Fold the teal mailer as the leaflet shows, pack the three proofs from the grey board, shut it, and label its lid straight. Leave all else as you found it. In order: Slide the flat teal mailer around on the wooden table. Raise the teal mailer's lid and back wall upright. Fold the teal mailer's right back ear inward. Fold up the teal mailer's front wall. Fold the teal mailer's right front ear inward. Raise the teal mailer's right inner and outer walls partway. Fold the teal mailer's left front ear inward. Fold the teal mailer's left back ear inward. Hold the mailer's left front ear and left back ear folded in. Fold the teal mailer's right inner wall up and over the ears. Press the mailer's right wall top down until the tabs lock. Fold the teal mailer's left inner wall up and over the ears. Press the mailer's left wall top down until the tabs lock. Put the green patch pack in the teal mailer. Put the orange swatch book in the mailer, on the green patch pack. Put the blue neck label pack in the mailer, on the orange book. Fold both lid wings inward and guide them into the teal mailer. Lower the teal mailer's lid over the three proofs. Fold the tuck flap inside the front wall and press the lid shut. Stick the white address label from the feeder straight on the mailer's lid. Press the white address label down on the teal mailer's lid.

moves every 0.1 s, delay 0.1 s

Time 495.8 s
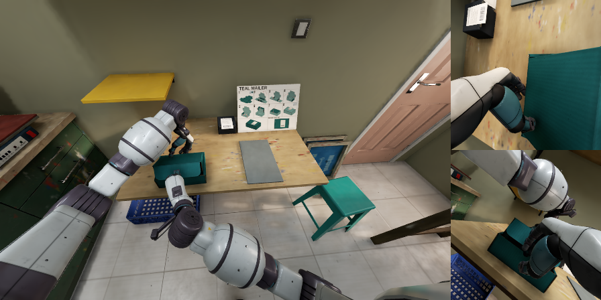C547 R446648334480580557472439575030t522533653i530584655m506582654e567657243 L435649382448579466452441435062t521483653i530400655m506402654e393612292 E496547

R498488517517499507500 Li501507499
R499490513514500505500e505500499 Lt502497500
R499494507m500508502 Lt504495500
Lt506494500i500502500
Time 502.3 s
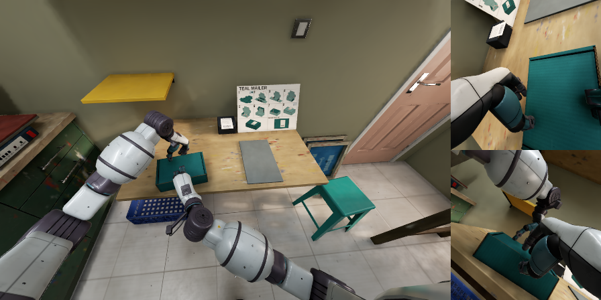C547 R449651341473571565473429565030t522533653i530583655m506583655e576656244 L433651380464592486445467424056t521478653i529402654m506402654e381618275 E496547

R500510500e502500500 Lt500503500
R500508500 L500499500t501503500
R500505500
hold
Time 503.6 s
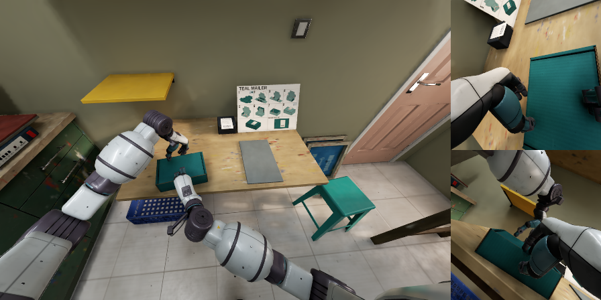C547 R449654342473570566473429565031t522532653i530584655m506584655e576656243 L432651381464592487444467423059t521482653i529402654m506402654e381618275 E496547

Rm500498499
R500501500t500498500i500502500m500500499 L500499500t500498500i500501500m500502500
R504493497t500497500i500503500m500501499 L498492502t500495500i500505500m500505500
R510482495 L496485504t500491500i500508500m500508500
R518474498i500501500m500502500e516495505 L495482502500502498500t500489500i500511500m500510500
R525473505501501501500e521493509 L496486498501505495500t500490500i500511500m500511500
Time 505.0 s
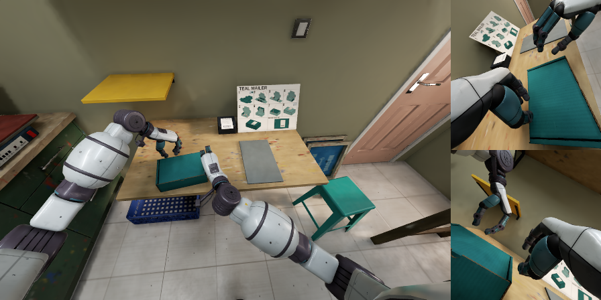C547 R478640364478565573480424562036t521530653i530586655m506586655e594649252 L429641376491600500417492444023t522462652i530420654m506418654e371616265 E496547

R533502539504505501500e508495507 L488501486501508492500t499510503i500494502m500498501
R533503539504505500500 L486505486500505495500
R534502539504505500500 L490503491
R532502539504505501500 Li500499500
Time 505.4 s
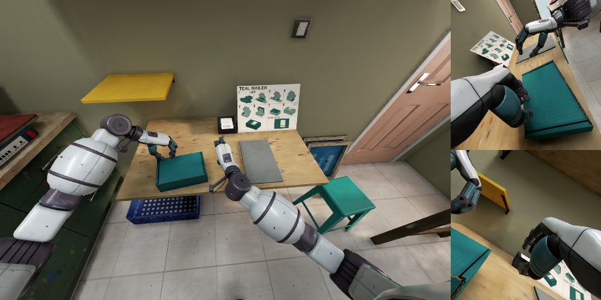C547 R493640381483561577485421559036t521530653i530586655m506586655e599646255 L425641370503600502411504455025t522464653i530419654m506418654e367617258 E496547

R527505541504505501500e496498511
R519508543503505501500
R509510546503505501500
R499513547504504500500e467504521 L499501500
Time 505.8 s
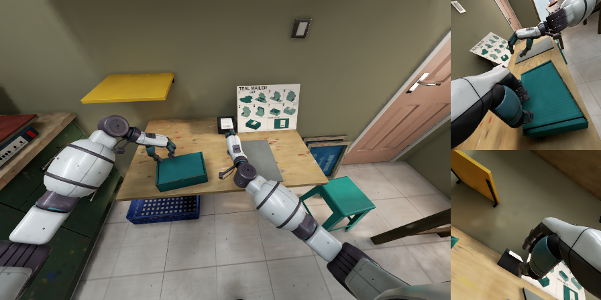C547 R505642399487557581491418556036t521530653i530586655m506586655e596645259 L424641369503600502411504455028t521466653i530418654m506418654e366617257 E496547

R495513547504504500500e464502524
R494514546503504501500e464499525
R495515541502503501500
R496514533501502500500
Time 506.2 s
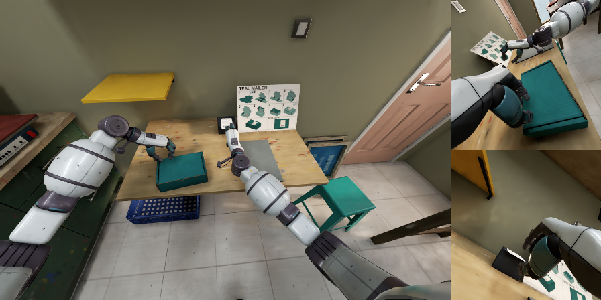C547 R504647420492552585495415552036t521530653i530586655m506586655e582646269 L424642370503600502411504455028t521466653i530418654m506418654e367617257 E496547

R497509518
R498503506
hold
hold
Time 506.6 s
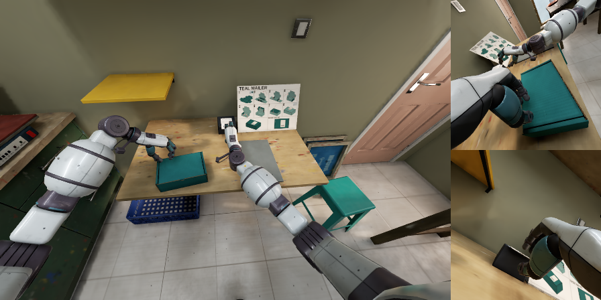C547 R503651429493552585496414551036t521530653i530586655m506586655e576645275 L424642369503600502411504455028t521466653i530418654m506418654e367617257 E496547

hold
hold
R499500510t500504500i500497500m500496500
R498499520t500505500i500495500m500495500
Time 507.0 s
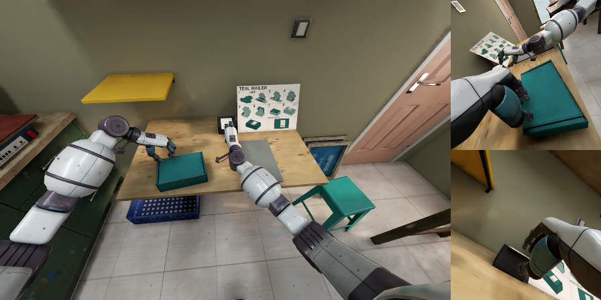C547 R503651429493552585496414551036t521530653i530586655m506586655e575645275 L424642370503600502411504455028t521466653i530418654m506418654e367617257 E496547

R498499522t500505500i500495500m500494500 L500500500
R498501518t500504500i500495500m500494500
R499500513t500504500i500495500m500494500
R500498509i500495500m500494500
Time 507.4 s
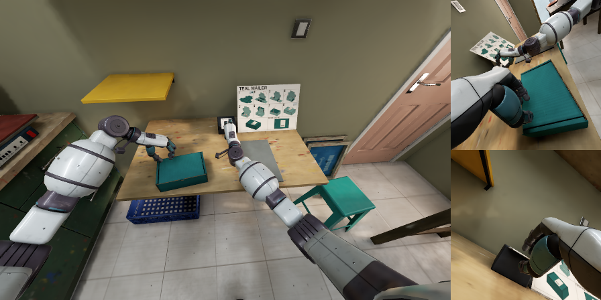C547 R502651437493552585496414551025t522535653i530581655m506580655e571642281 L424642369503600502411504455028t521466653i530418654m506418654e367617257 E496547

R500499505t500504500i500495500m500494500
R500500503t500504500i500495500m500494500
Rt500504500i500495500m500494500
Rt499504500i500495500m500494500
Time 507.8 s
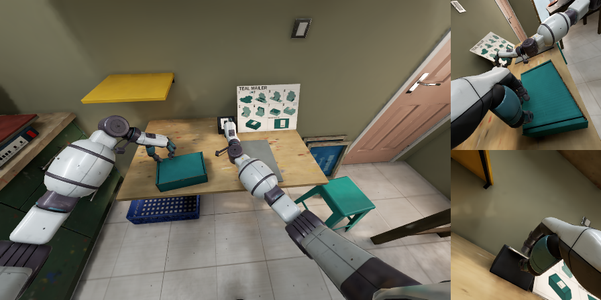C547 R502651440493552585496414551014t522539653i530575655m506572655e570641284 L424642370503600502411504455028t521466653i530418654m506418654e366617257 E496547

R500499500t499504500i500494500m500494500
Rt500505500i500494500
Rt500502500i500494500m500500499
R500500500t500503499i500499499m500498498
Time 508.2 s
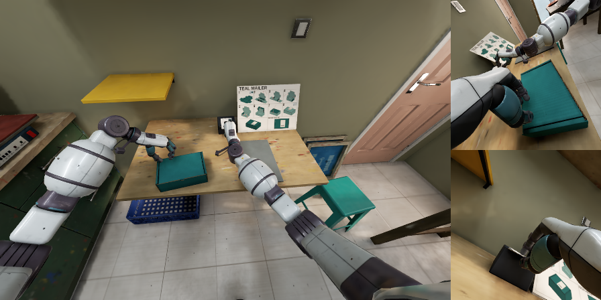C547 R502651440493552585496414551004t521543653i530568655m506567656e570641284 L424642370503600502411504455028t521466653i530418654m506418654e366617257 E496547

Rt500504498i500499498m500497498
Rt501506498i500497498m500495499
hold
hold
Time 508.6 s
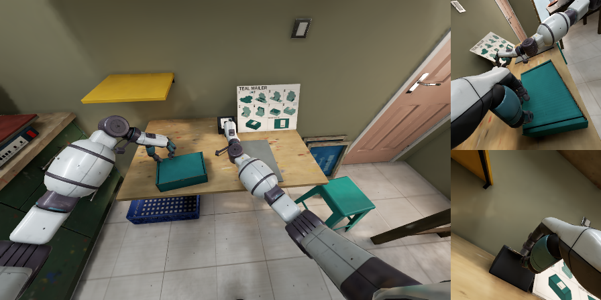C547 R502650440493551586496414551001t521545653i530567654m506566655e570641284 L424642370503600502411504455028t521466653i530418654m506418654e366617257 E496547

R500498499
R500494497
R500489495e506500498
R500486493e508500498
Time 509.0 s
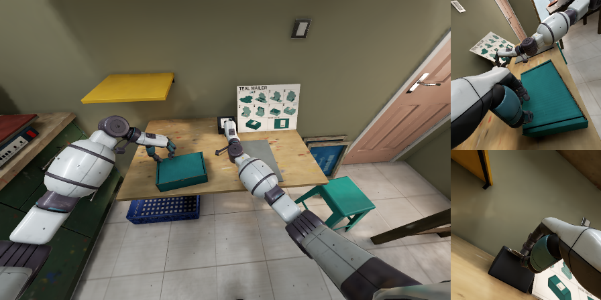C547 R502649440493551586495414551000t522546653i530566654m506565655e570641283 L424642369503600502411504455028t521466653i530418654m506418654e367617257 E496547

R501482492
R501480491
R500474491
R499471490
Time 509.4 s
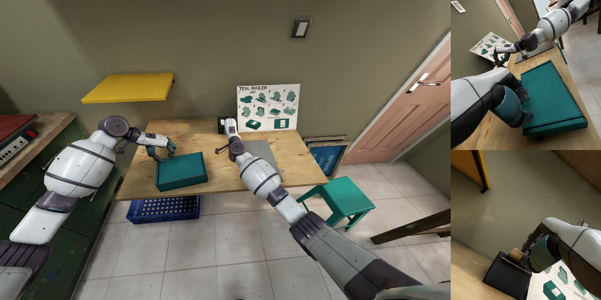C547 R502642437493552585496414551000t522547652i530565654m506563654e574641282 L424642369503600502411504455028t521466653i530418654m506418654e366617257 E496547

R495473483e512499497
R489479474501499501500e510503492
R481487464501498502500e504509483
R475494458501498502500e498513477
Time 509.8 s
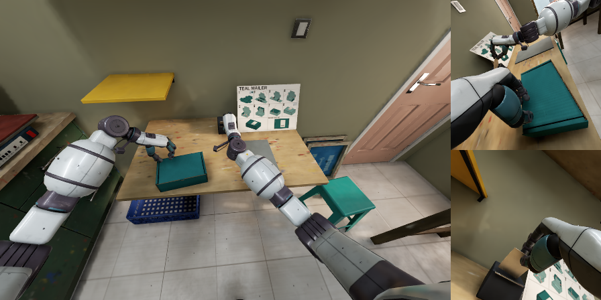C547 R500631429492551585496414551000t522547652i530565654m506563654e578641280 L424642369503600502411504455028t521466653i530418654m506418654e366617257 E496547

R473497455501498502500e495514475
R472498454501498502500t499502500e494514474
R472498454501498502500e493514474
R472498454502498502500e492513474
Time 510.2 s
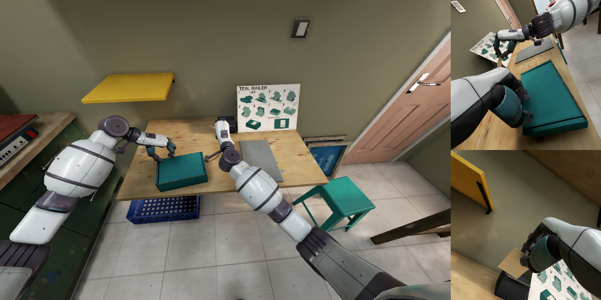C547 R489629410488550586497414550000t522547652i530565654m506563654e577647270 L424642369503600502411504455028t521466653i530418654m506418654e367617257 E496547

R472499454502498502500e491512474
R472498454501498502500e490511474
R472498454501498503500e489511473
R472499454501498503500e489510473
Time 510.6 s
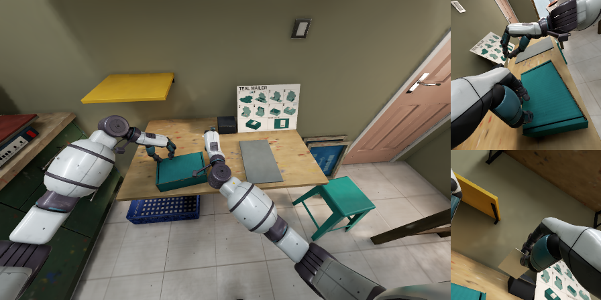C547 R477628390484548586498413549000t521547653i530565654m506563654e574652258 L424642369503600502411504455028t521466653i530418654m506418654e366617257 E496547

R472499454501498502500e489509473
R472498455501498502500e487508474
R470500459501498502500e485508476
R469503465501498501500e482507481
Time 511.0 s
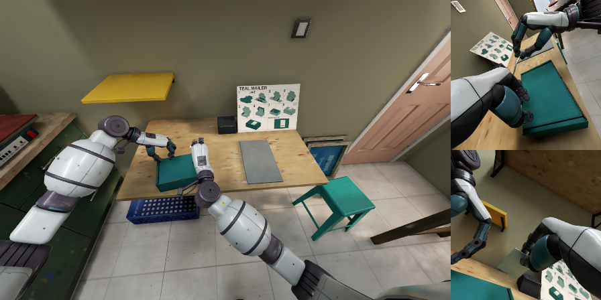C547 R465627370480546586500412547000t521547653i530565654m506563654e568656247 L424642370503600502411504455028t521466653i530418654m506418654e366617257 E496547

R469506476e480505488
R472509486e480502493
R481509494e487501497
R491510497
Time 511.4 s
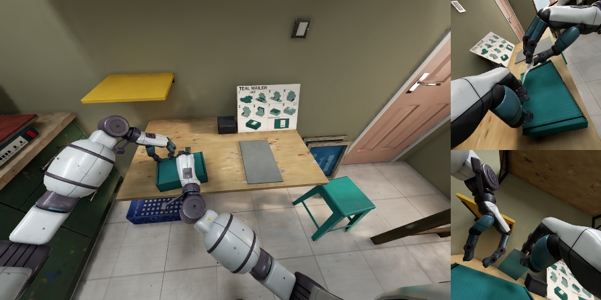C547 R452629359478545587500411546000t521547653i530565654m506563654e560658241 L424642369503600502411504455028t521466653i530418654m506418654e366617257 E496547

R498506499
Rt499503499
hold
hold
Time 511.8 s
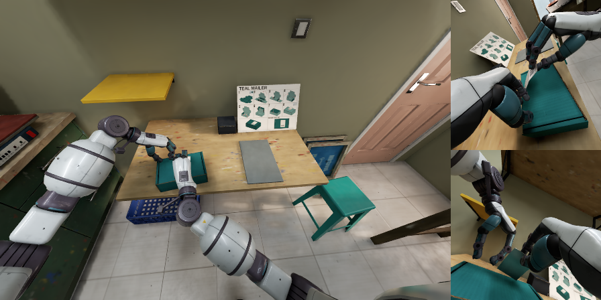C547 R450631358478545587500411546000t521547653i530565654m506563654e558659240 L424642369503600502411504455028t521466653i530418654m506418654e366617257 E496547

R500503502501498494500 L500507500
R500506502503496489500 L501512500
R501510500503496489500 L501514500
R502513497502497492500 L501511500
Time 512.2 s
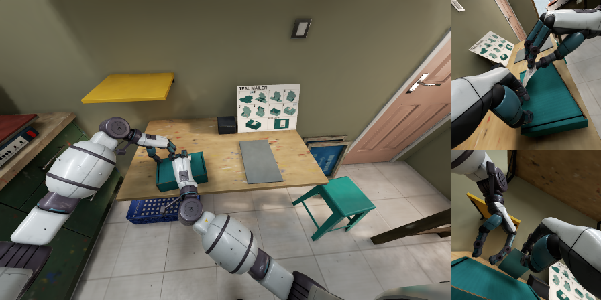C547 R450632358479545587492411544000t521547653i530565654m506563654e561658242 L424644369503600502411504455028t521466653i530418654m506418654e367618256 E496547

R501514493501498496500 L500508500
R502515491 L500506500
R502516491
R502514494e507500496
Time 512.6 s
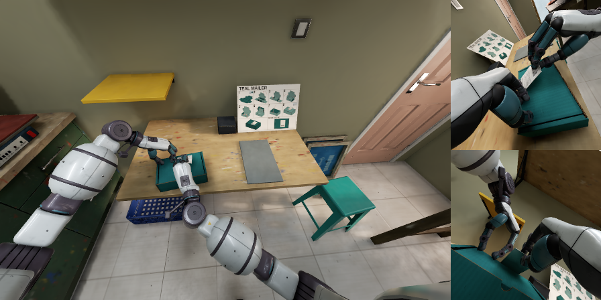C547 R450638356480545587484411542000t521547653i530565654m506563654e565658241 L424647370503600502411504455027t522466653i530418654m506418654e367618256 E496547

R501508498
R500503500 Lt500502500
hold
hold
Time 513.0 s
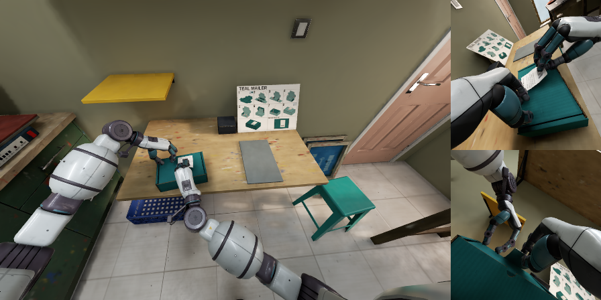C547 R451642354480545587484411542000t521547653i530565654m506563654e567658240 L424647370503600501411503455028t521466653i530418654m506418654e367618256 E496547

L500505500t500501501
hold
hold
R499499502 Lt500502501
hold
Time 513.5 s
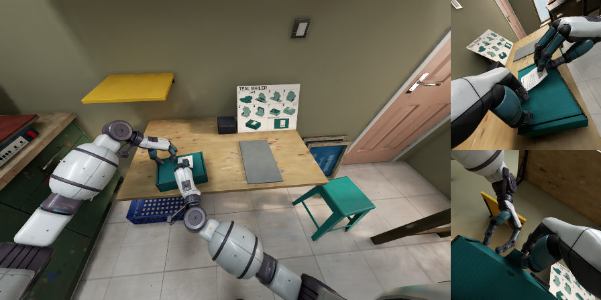C547 R451642354480545587484411542000t521547653i530565654m506563654e567658240 L424647370503600502411503455027t521466653i530418654m506418654e367618256 E496547

hold
hold
R500502500
R500503500500499500500
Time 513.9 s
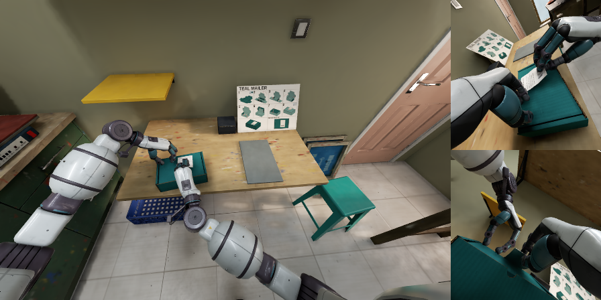C547 R451642354480545587484411542000t521547653i530565654m506563654e567658240 L424647370503600502411503455027t521466653i530418654m506418654e367618256 E496547

R500504499
R501504499500499500500
R500505499 Lt501503500
R500505500
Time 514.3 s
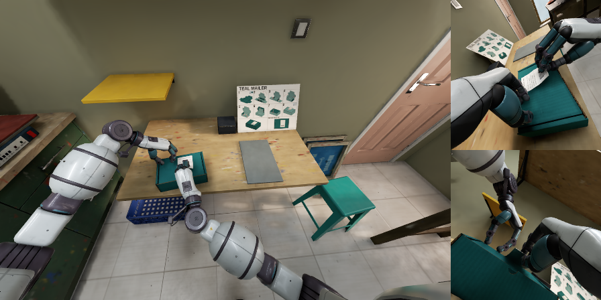C547 R451643354479545587483411542000t521547653i530565654m506563654e568658240 L424647370503600502411503455027t521466653i530418654m506418654e367618256 E496547

R500506500
R501506499
R500506499 Lt500503501
R500505499
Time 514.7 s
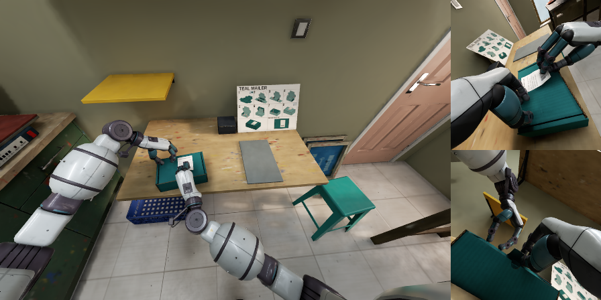C547 R451646353479545587483411542000t521547653i530565654m506563654e569658240 L424647370503600502411503455028t521466653i530418654m506418654e367618256 E496547

hold
R500502500
hold
Lt500503501
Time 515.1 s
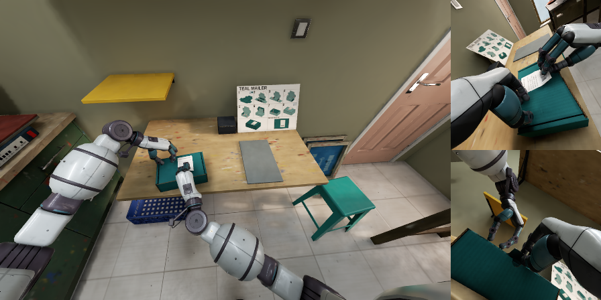C547 R451647353479545587483411542000t521547653i530566654m506564655e569658239 L424647370503600502411503455028t521466653i530418654m506418654e367618256 E496547

hold
Rt500501500i500499500m500499500
Rt500499500i500501500m500501500
hold
Rt500498500i500501500m500501500
Rt500497500i500501500m500501500
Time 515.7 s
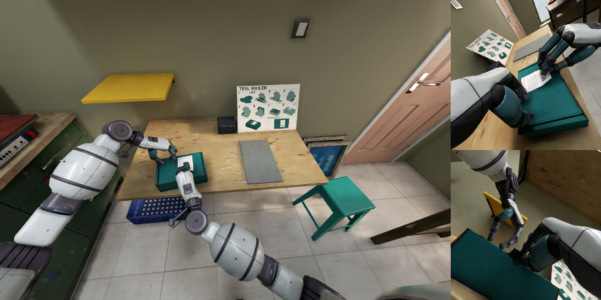C547 R451647353479545587483411542000t521548653i530567654m506565655e569658239 L424647370503600502411503455028t521466653i530418654m506418654e367618256 E496547

Rt500495500i500503500m500503500
Rt500490501i500507500m500509500
Rt500488501i500507500m500510499
Rt500487502m500507500
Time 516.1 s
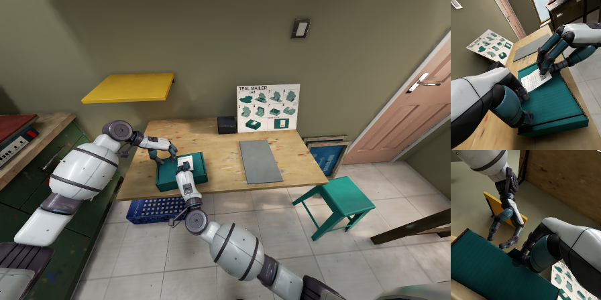C547 R451646353479545587483411542002t522547652i530570654m506569655e569658239 L424647370503600502411503455028t521466653i530418654m506418654e367618256 E496547

Rt499486502i500502500m500502500
Rt499486502
Rt499485502
Rt499484502
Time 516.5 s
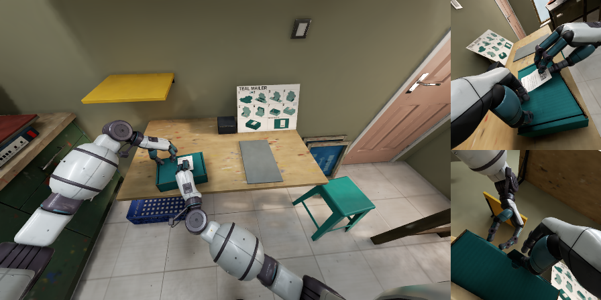C547 R451646353479545587484411542010t522544652i530575654m506575654e568658239 L424647370503600502411503455028t521466653i530418654m506418654e367618256 E496547

Rt499483502
R500505500
R500505500t499483503
R500504501t499482503
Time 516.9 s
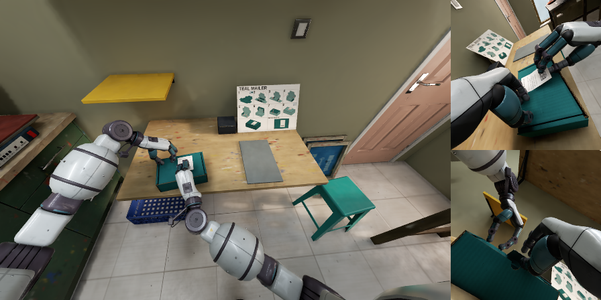C547 R451645353479546587484411543012t522542652i530575654m506575654e568658239 L424647370503600502411503455028t521466653i530418654m506418654e367618257 E496547

R500503501
R500503502t499484502
R500503501
Lt501504501
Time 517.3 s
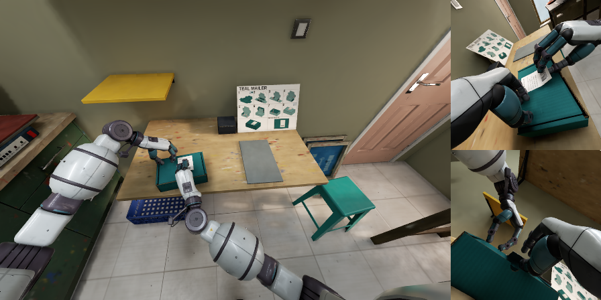C547 R451645353479546587483411543017t522537653i530575654m506575654e568658240 L424647370503600502411503455028t521466653i530418654m506418654e367618257 E496547

R500504499
R500504498t499489501
R501504498500500500500
R501504497t499490501
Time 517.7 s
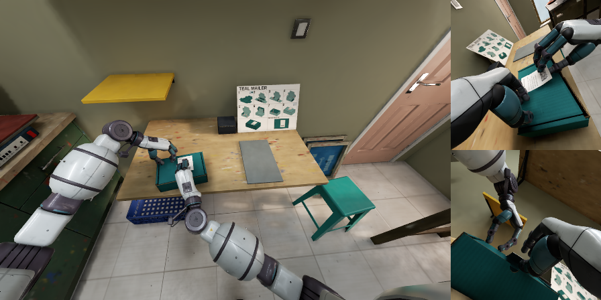C547 R451644353479545587483411542019t522536653i530575654m506575654e568658239 L424647370503600502411503455028t521466653i530418654m506418654e367618256 E496547

R501504496t499491501
Rt498491501
Rt498492501
hold
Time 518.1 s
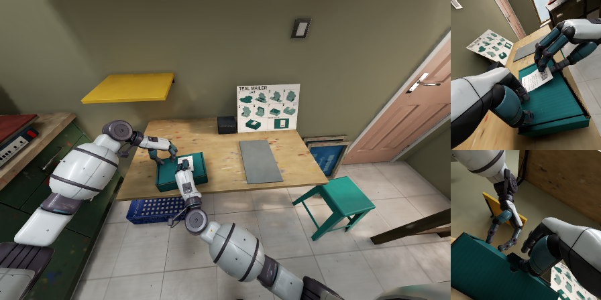C547 R451644352479545587484411543018t522536653i530575654m506575654e568658239 L424647370503600502411503455028t522466653i530418654m506418654e367618256 E496547

Rt498493501 Lt499504501
hold
Rt498493501 L499506500
R501503498t498494501 L499507500
R501502497
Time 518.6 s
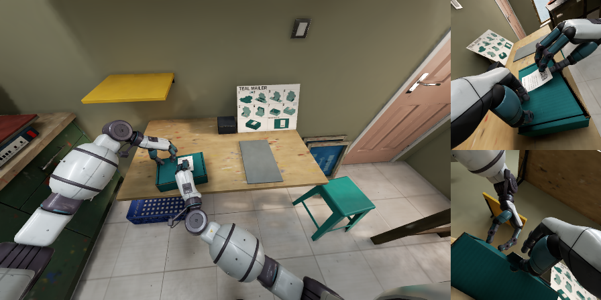C547 R451644352479545587484411543018t521537654i530575654m506575654e568658239 L424647370503600502411503455027t522466653i530418654m506418654e367618256 E496547

R501502497 Lt498505501
R500503497t499495501
R500503498t500496501
hold
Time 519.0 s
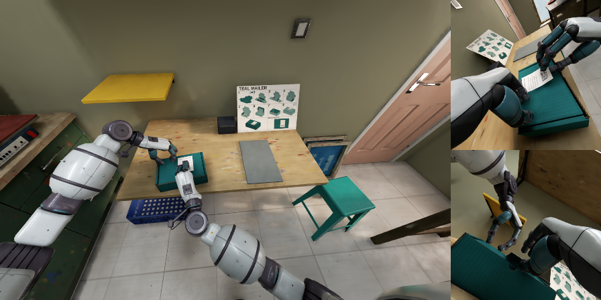C547 R452644351479545587484411543018t520537654i530575654m506575654e569658238 L424647370503600502411503455028t522466653i530418654m506418654e367618257 E496547

hold
Rt501496500
Rt501497500
Rt502497500
R500501499 Lt498505500
R500500497t502497501
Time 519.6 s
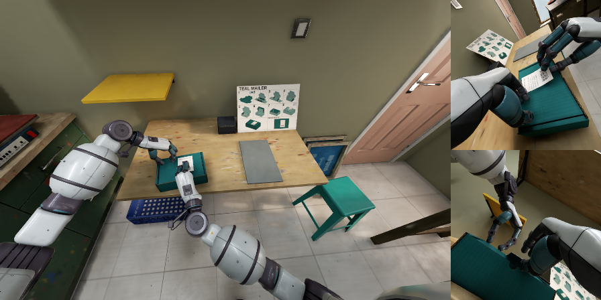C547 R452645350479545587483411543017t520537653i530575654m506575654e569658237 L424647370503600502411503455028t522466653i530418654m506418654e367618256 E496547

R500499496
R501498495t501498501 L499507500
R503497491
R506497488t500503499 Lt499500500i500502500m500501500
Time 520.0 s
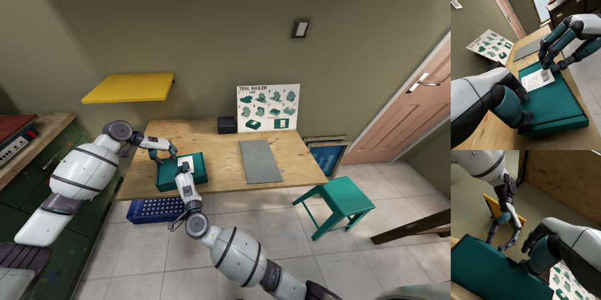C547 R452644348479545587483411542020t522535654i530575654m506575654e570658236 L424647370503600502411503455028t522466653i530418654m506418654e367618256 E496547

R512495484t499505499e516498490 L499503500t500494499i500505499m500502499
R520493482t499506499 L500499500t501489498i500507498m500504499
R531492485 L507492502
R540491491 L517486504t499505501i500495501m500498501
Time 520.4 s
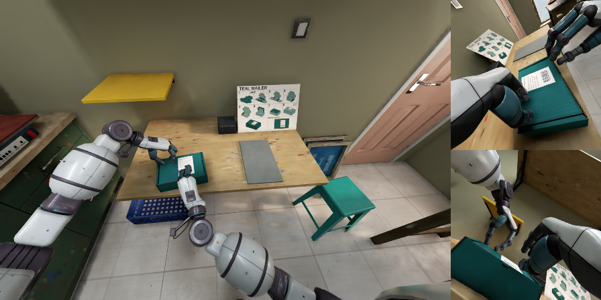C547 R458641342479545587483411543015t521539653i530575654m506575654e577658231 L424647370503600501411503455020t522462652i530423654m506420654e368618256 E496547

R548489497e545488493 L530488506
R552489500e549484495 L539495507
R553488502e550482495 L543501508t500503501
R549489502e546480494 L540504507
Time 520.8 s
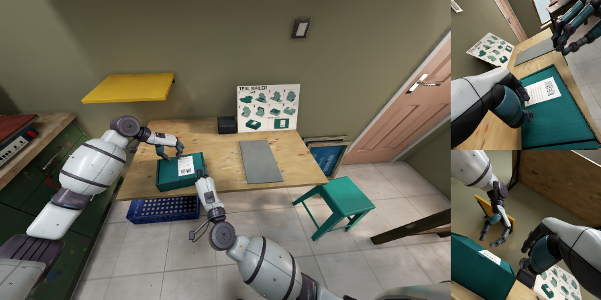C547 R477637339479545587483411543013t521541653i530575654m506575654e595653227 L435643372503600502411504455027t521465653i530418654m506418655e372619262 E496547

R530494500 L525505503
R510497500 L508501501501500499500
hold
hold
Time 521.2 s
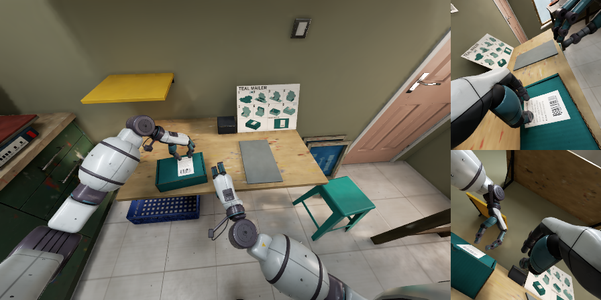C547 R491633340478545586483411543013t521541653i530575654m506575654e607647225 L446644374503600502411504455028t521466653i530418654m506418655e377622266 E496547

hold
hold
R501502500
R501502499 L501501500
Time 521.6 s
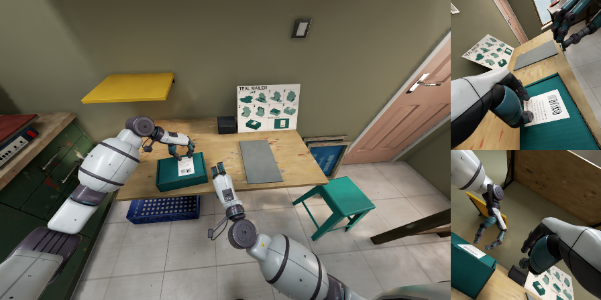C547 R491634340479545587483411543013t521541653i530575654m506575654e608647225 L446644374504600502411504455028t521466653i530418654m506418655e377622266 E496547

R501502499
hold
hold
hold
Rt500496500i500503500m500504500 L500505496500501500500
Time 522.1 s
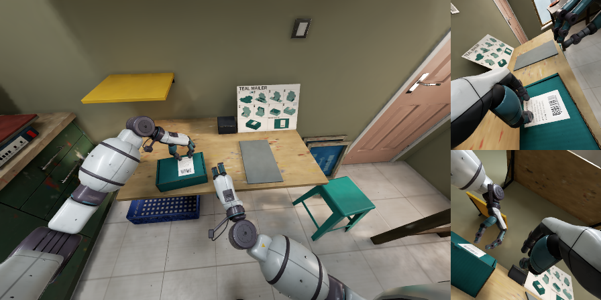C547 R491634339479545587483411543013t521541653i530575654m506575654e608647225 L447644374504600502411504455028t521466653i530418654m506418655e378622266 E496547

Rt500493500i500507500m500507500 L501509494
Rt500490500i500510500m500510500 L501510495
Rt500492500 L500508497
L501506496
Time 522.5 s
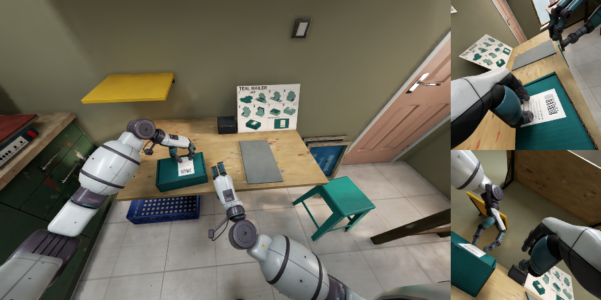C547 R491634339479545587483411543026t521535653i530581654m506581654e608647225 L447647372504600502410504456028t521466653i530418654m506418655e378623264 E496547

L502505493
L503505488
L504505484
L505505482t504502501
